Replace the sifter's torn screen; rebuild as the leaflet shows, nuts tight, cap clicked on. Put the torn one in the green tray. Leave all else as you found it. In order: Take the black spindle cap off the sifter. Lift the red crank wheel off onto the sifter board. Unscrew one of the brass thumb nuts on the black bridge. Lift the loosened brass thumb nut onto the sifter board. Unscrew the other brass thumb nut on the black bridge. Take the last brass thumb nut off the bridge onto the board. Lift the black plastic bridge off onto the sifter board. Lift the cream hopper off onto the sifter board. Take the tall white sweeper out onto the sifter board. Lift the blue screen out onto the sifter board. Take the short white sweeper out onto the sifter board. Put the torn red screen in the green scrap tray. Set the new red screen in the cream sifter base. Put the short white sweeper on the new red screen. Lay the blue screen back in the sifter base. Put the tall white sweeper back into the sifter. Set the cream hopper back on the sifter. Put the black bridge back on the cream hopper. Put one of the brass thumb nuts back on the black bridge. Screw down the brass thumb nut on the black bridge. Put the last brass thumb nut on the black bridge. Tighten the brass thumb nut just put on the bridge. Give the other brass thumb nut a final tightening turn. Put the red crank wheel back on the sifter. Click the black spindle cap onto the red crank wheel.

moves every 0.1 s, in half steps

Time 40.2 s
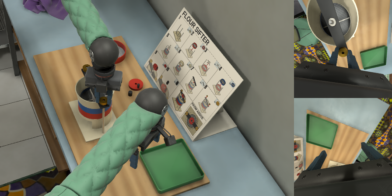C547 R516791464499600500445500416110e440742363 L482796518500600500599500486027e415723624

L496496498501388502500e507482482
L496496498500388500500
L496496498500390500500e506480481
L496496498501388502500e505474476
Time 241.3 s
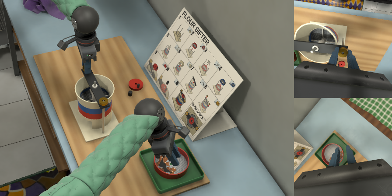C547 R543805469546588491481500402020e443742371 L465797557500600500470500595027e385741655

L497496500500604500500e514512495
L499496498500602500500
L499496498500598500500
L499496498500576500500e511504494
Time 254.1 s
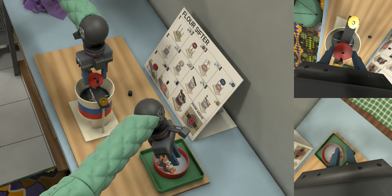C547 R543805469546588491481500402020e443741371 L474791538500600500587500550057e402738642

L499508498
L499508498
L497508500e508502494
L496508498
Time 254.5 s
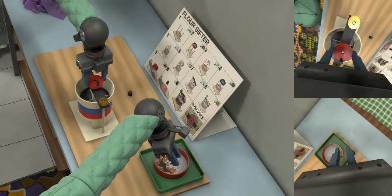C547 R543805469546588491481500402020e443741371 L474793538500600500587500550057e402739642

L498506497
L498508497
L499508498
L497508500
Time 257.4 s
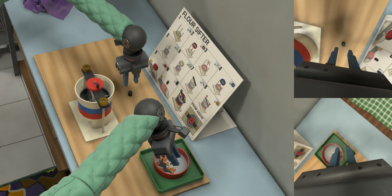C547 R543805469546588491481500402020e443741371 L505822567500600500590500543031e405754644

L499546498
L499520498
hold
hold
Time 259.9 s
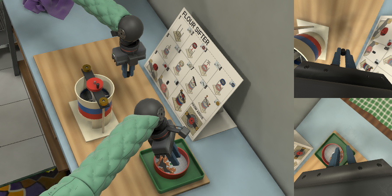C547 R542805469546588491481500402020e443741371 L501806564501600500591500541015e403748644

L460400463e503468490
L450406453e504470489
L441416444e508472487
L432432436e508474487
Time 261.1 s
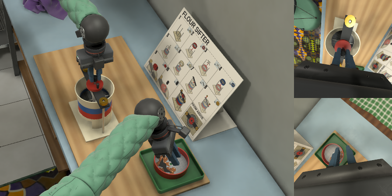C547 R543805469546588491481500402020e443742371 L474790538500600500591500541015e403738642

hold
hold
hold
L499500498
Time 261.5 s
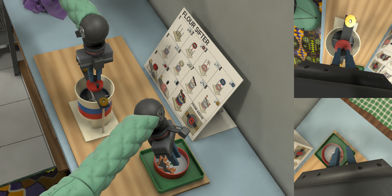C547 R543805469546588491481500402020e443741371 L474789538500600500591500541015e403738642

L497502500
L496504498
L498506497
L498508497
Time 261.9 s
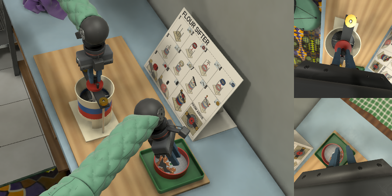C547 R543805469546588491481500402020e443742371 L474791538500600500591500541015e403738642

L499508498
L497508500
L496508498
L498508497
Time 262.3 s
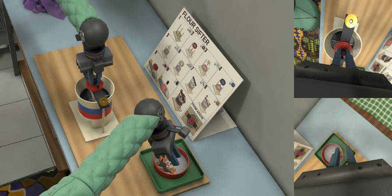C547 R543805469546588491481500402020e443742371 L474793538500600500591500541015e403740642

L498510497
L498512497
L499496498
hold
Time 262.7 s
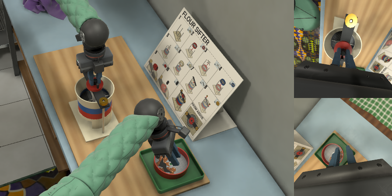C547 R543805469546588491481500402020e443742371 L474794538500600500591500541015e403740642

hold
hold
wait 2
L496494498
hold
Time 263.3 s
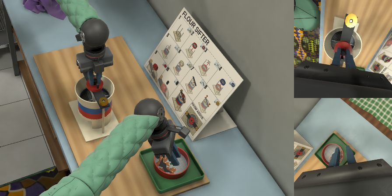C547 R543805469546588491481500402020e443742371 L474794538500600500591500541015e403740642

L496492498
hold
hold
L496496498
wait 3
L499496498500500500500
hold
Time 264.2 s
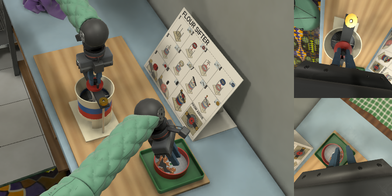C547 R542805469546588491481500402020e443741371 L474794538500600500591500541015e403740642

hold
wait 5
L499498498500500500515
hold
hold
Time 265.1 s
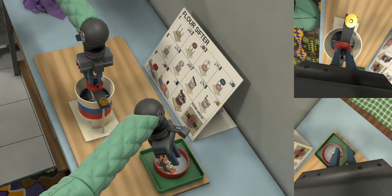C547 R542805469546588491481500402020e443742371 L474794538500600500591500541028e403740642

hold
L496492498
L494470499
L494444505
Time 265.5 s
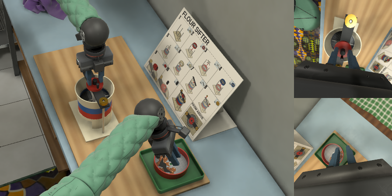C547 R543805469546588491481500402020e443742371 L474792538500600500591500541030e403740642

L483430528
L472428553500500500540e462488526
L467436570500500500540e449494536
L465448574500500500540e449504536
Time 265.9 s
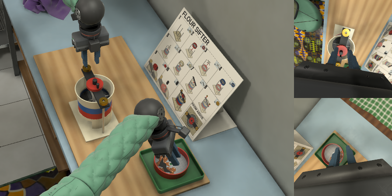C547 R542805469546588491481500402020e443741371 L469778548500600500591500541034e393737648

L472472559500500500540e462512529
L481490542501500502524
L490498520
hold
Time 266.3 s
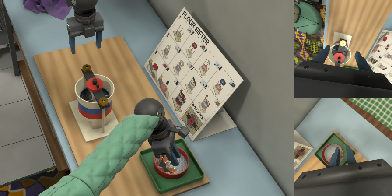C547 R543805469546588491480500402020e443742371 L465774558500600500591500541080e385739654

L496496498502500499500
hold
hold
hold
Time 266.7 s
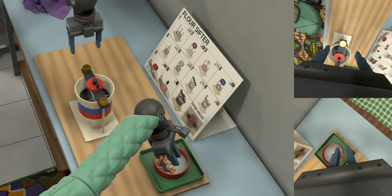C547 R543805469546588491481500402020e443741371 L465774558500600500591500541080e385739654

hold
hold
hold
hold
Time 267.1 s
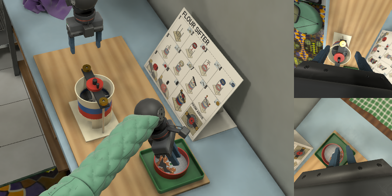C547 R543805469546588491481500402020e443741371 L465774558500600500591500541080e385739654

hold
L498496497
hold
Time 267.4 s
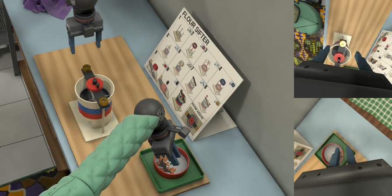C547 R542805469546588491481500402020e443741371 L465774558500600500591500541080e385739654

hold
hold
hold
hold
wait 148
done
